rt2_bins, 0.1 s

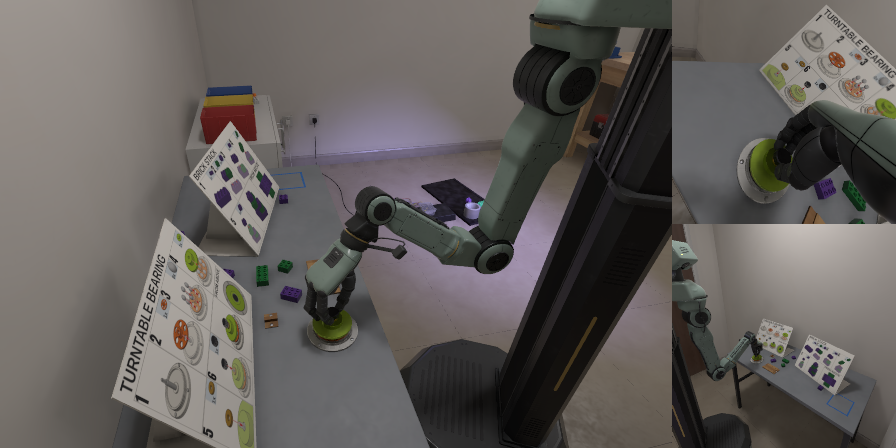R 443 271 66, 0 0 -100, 63 78 0, 20, tips 13 35 148, 32 72 149, 8 76 149, -13 49 73. Base. Camera 268 846 716, 23 -79 -56, -96 -28 0

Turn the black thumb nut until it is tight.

0 128 128 128 128 129 107 246 128 128 128 128 128 128 128 128 128 128 128 128 128 128 128
